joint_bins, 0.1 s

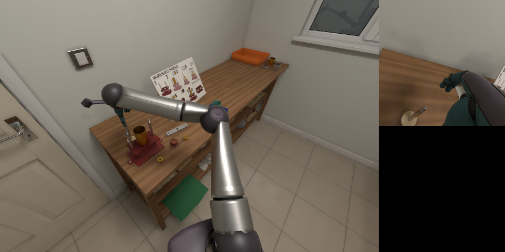R joints 9 66 95 73 -105 80 64, 645 296 185, 9 4 -100, 99 6 9, 82, tips 15 -2 125, 24 96 125, 7 95 125, -10 40 66, -22 39 59. Torso joints 619. Base. Camera 23 133 650, 70 -19 -68, -26 -97 0

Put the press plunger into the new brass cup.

126 130 127 125 130 128 124 220 128 128 128 128 128 128 128 128 128 128 128 128 128 128 128 129 128 128 128
